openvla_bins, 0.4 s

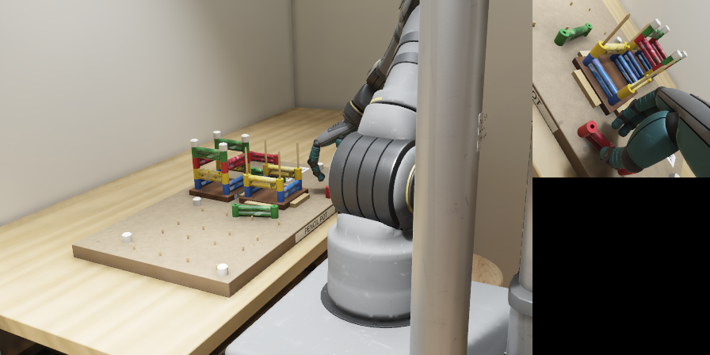R 126 -4 1192, 4 95 32, -97 -4 26, 24, tips 13 21 104, 17 58 105, 4 58 106. Base. Camera 1230, -5 -95 -31

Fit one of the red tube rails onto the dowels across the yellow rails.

129 137 131 128 128 128 76 128 128 128 128 128 128 128 128 128 128 128 128
